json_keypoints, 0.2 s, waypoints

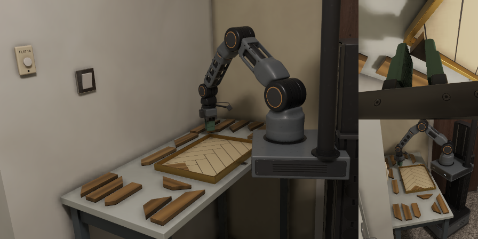R 393 -346 66, 0 0 -100, -39 92 0, 20. Base. Camera 145 1382 602, 22 -94 -27, -98 -21 -7
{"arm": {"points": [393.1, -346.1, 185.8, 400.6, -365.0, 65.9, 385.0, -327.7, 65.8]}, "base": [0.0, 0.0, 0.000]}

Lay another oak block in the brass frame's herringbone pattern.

{"arm": {"points": [394.9, -343.8, 179.8, 400.2, -358.1, 59.8, 389.1, -330.0, 59.8]}}
